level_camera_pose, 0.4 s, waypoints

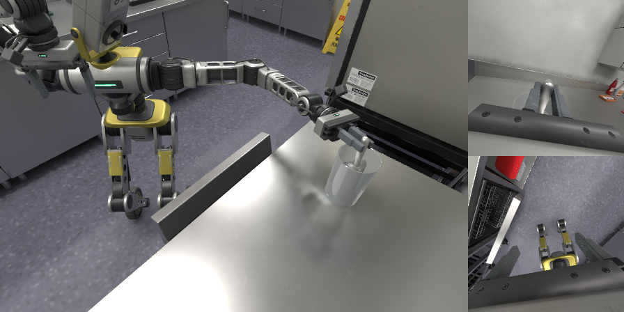R -407 377 574, 0 100 0, -100 0 -4, 110. L 331 459 481, 46 -5 -88, -89 -7 -46, 21. Camera 1558, 1 72 69, 100 -1 0
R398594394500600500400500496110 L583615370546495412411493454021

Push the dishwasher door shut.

R398594393 L583615371546495412411493454058
